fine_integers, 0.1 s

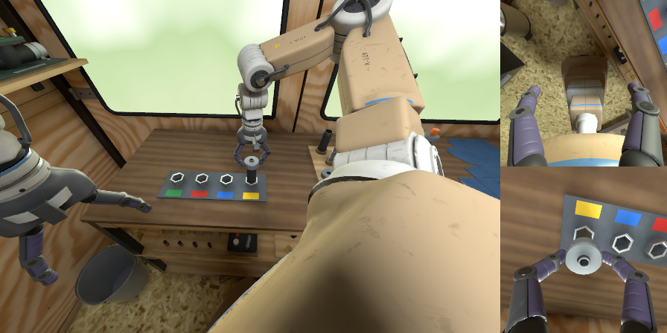R 338 -410 129, 0 0 -100, 72 69 0, 47, tips 0 -32 146, 0 31 146. L 347 -2 253, 0 0 -100, 0 -100 0, 126, tips 0 75 146, 0 -74 147. Base. Head -52 45. Camera 78 -67 541, 43 -56 -71, -79 -62 0
33810,-40998,12929,12323,28885,-7,4654,0,-3179,14583,0,3135,14622,34675,-200,25285,-31399,6,24,12610,0,7455,14602,0,-7402,14656,0,0,0,-9073,7862

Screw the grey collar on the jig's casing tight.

33802,-40947,12856,19172,24892,-8,3204,0,-1338,14096,0,626,13929,34680,-193,25289,-31408,3,16,12610,0,7456,14602,0,-7402,14656,20,12,1,-9063,7862
